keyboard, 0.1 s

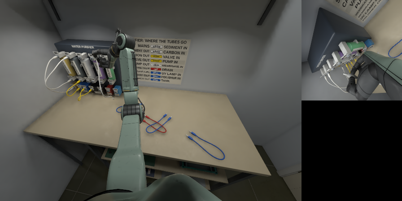R -342 242 639, -100 1 6, 4 89 45, 0, tips 21 42 128, 25 66 130, 8 55 75, -13 52 67. Base. Head -53 43. Camera 626, 0 68 73, 100 0 0

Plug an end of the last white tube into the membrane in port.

> a26 f7 w1 k4 e2 j3 thumb -1 3 -2 index 0 -2 -2
